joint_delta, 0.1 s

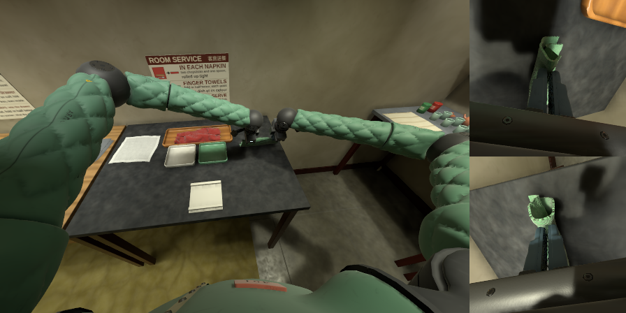R joints 70 58 -84 111 54 -69 -31, 800 -315 872, 44 0 -90, -90 1 -44, 4. L joints 96 9 -115 94 65 -65 5, 801 -164 873, 44 -1 -90, 90 -1 44, 4. Torso joints 681. Base. Head -7 46. Camera 145 -15 1441, 68 -8 -72, -12 -99 0

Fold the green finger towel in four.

R482513497526447519531496 L498496486524446494550496 B500500500 E500500
